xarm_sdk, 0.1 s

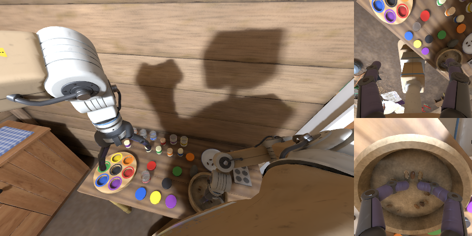R 145 -280 31, 0 0 -100, 11 99 0, 13, tips 0 -15 130, 0 15 131. L 347 -16 390, 0 0 -100, 0 -100 0, 126, tips 0 75 146, 0 -74 147. Base. Head -32 42. Camera 86 -47 745, 63 -39 -67, -53 -85 0
right.set_servo_cartesian([145.4, -279.8, 30.8, -179.9, -0.1, 173.5])
right.set_gripper_position(88)
right.move_thumb(0.0, -15.1, 130.2)
right.move_index(0.0, 14.5, 130.7)
left.set_servo_cartesian([347.2, -16.1, 390.3, -179.9, 0.1, 0.0])
left.set_gripper_position(850)
left.move_thumb(0.0, 74.6, 146.0)
left.move_index(0.0, -74.0, 146.6)
base.move(0.0, 0.0, 0.0)
head.move(-31.9, 42.0)

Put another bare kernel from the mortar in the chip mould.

right.set_servo_cartesian([137.1, -278.4, 28.4, -180.1, 0.0, 173.4])
right.set_gripper_position(89)
right.move_thumb(0.0, -15.2, 130.2)
right.move_index(0.0, 13.9, 130.9)
left.set_servo_cartesian([347.3, -15.9, 390.4, -180.0, 0.1, 0.0])
base.move(0.0, -0.3, 0.0)
